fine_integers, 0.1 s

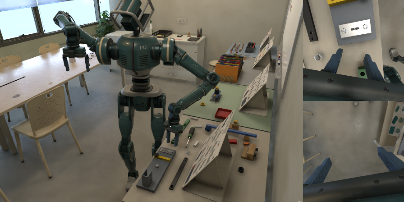R 390 -253 485, 0 0 -100, 0 100 0, 110. L 403 271 47, 25 -4 -97, -60 -79 -12, 51. Base. Camera 1547 382 925, -87 -17 -46, -18 98 -3
38951,-25324,48494,-3,-31410,-18,11000,40333,27130,4690,-29109,10025,-3847,5138,0,0,0

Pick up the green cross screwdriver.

38947,-25325,48496,-2,-31412,-12,11000,39121,27477,4577,-30690,5213,-4674,5138,-1,-13,-1
